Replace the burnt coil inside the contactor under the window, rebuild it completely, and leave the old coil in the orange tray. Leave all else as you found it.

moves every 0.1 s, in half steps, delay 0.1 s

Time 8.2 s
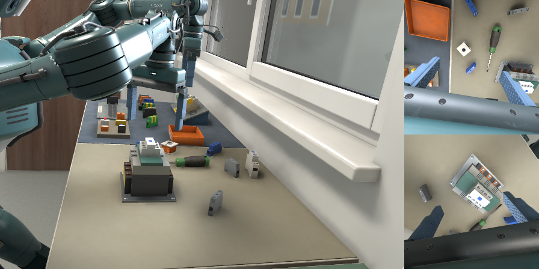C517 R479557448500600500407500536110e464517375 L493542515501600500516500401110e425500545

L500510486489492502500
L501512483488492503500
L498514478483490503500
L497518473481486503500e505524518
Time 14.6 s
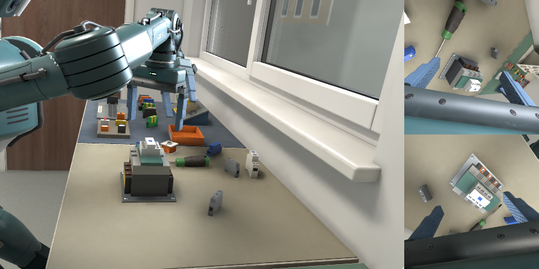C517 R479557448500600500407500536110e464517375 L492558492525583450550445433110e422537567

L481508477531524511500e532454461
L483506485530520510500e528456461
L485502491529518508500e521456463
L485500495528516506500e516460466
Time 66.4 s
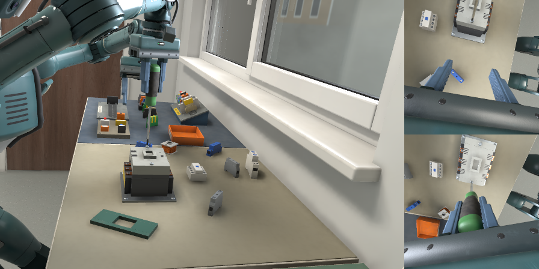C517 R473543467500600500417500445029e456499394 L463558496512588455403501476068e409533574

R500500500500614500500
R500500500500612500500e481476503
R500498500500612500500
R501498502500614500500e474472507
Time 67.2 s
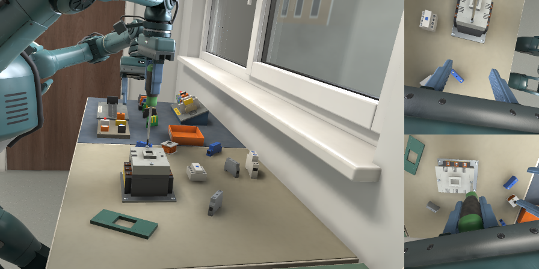C517 R474543466500600500459500591029e447489396 L463558495512588455403501476068e409533574

R500498500501612502500
R502500499501614502500e500498500
R499500498500614500500e507506496
R499500498500606500500
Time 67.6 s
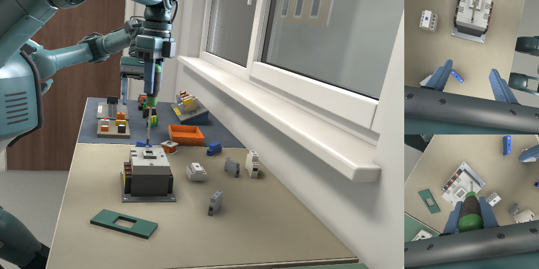C517 R474543466500600500543500590029e446488396 L463558496512588455403501476068e409532574

R500500500500566500500
R500498500500522500500
hold
L500500500
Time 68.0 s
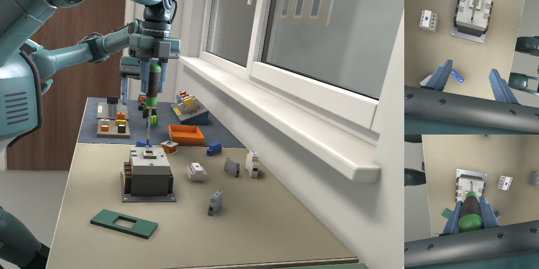C517 R473543466500600500581500558029e445487396 L463558496512588455403501476068e409533574

R500502500
R500508500
R499514498500492500500
R500510500500452500500
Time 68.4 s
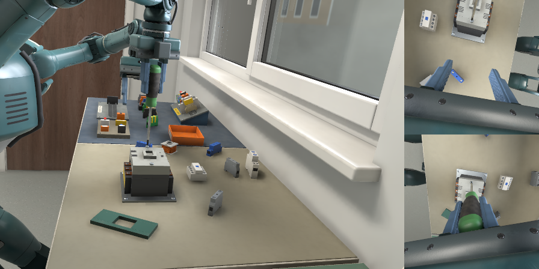C517 R474544466500600500581500558029e445487396 L463558496512588455403501476068e409533574

R500506500500410500500
R501506502500390500500e529530493
R501506502500386500500
R501506502500386500500e527530495
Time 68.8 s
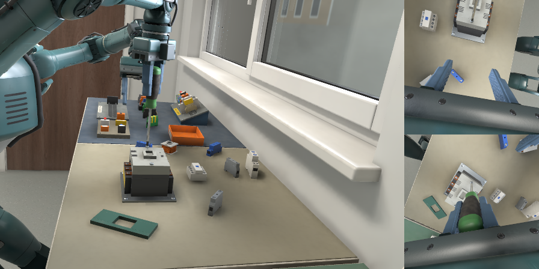C517 R473544466500600500537500593029e450492394 L463558496512588455403501476068e409533574

R501506502500386500500
R500506500500384500500e524528497
R500506500500384500500
R498506501500386500500e522528500
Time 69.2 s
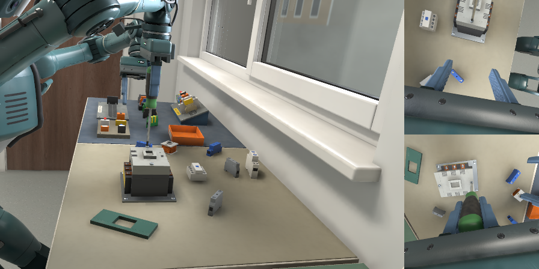C517 R473544466500600500454500589029e455498393 L463558496512588455403501476068e409533574

R498508501500386500500
R498508501500384500500e518528503
R500508500498384501500e515526502
R500508500498386501500e517526504
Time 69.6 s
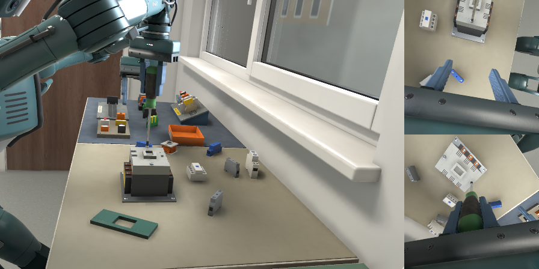C517 R473544466500600500402500522029e459503393 L463558496512588455403501476068e409533574

R500508500498386501500e517528504
R500508500500384500500e514528500
R500508500500384500500e511520502
R499508498500386500500e503506501
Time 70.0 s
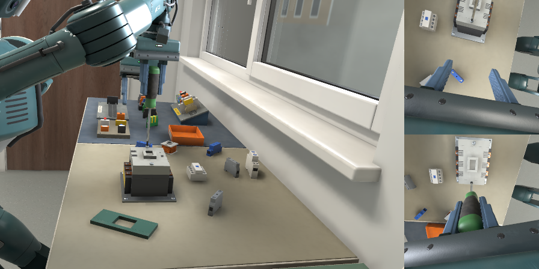C517 R473544466500600500420500440029e462508394 L463558496512588455403501476068e409533574

R499508498500386500500e504506502
R500508500499384498500e501502497
R500508500497384499500e503504501
R500508500498384501500e500502500
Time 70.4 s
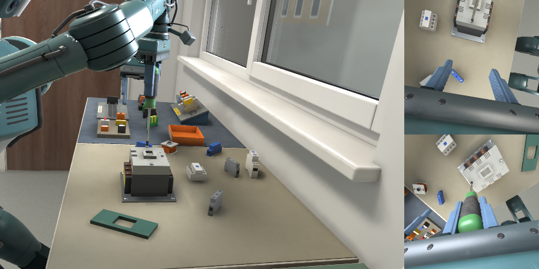C517 R473544466500600501494501400029e462509394 L463558496512588455403501476068e409533574

R502508499500392500500e502502499
R502508499500434500500e502506496
R500508500500476500500
R500508500
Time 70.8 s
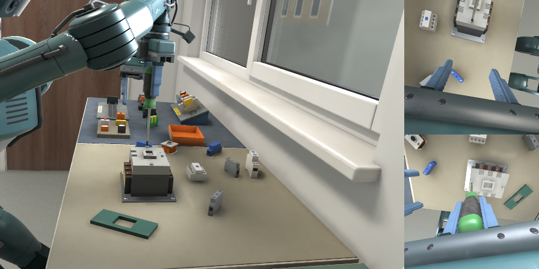C517 R473544466500600501561501420029e463509394 L463558496512588455403501476068e409533574

hold
R500506500
R500492500
R500478500498508501500e490484504
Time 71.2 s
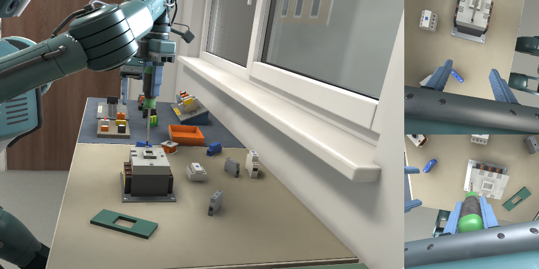C517 R473544466500600500562500422029e463509394 L463558496512588455403501476068e409533574

R502474499498548501500e477458501
R501480497500590500500e473454496
R502488492500610500500e477466491
R503494486500612500500e481474486
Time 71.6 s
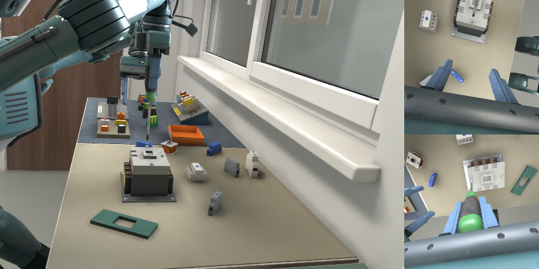C517 R473539466500600500520500402029e459503394 L463558496512588455403501476068e409532574

R505496482500612500500e482476483
R506496480500614500500e482476483
R505496478500612500500e479474482
R507496474498612501500e478476481
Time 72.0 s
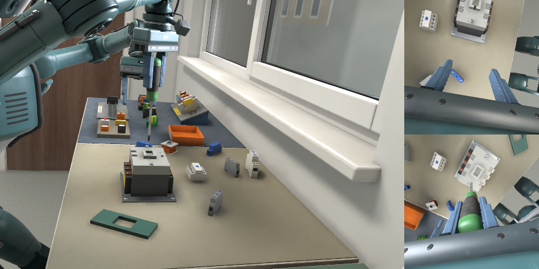C517 R474539462500600500439500421029e455497390 L463558496512588455403501476068e409533574

R508498471499614503500e484484479
R508500471500614500500e483484477
R510500470500612500500e477478479
R510498470500612500500e474476481
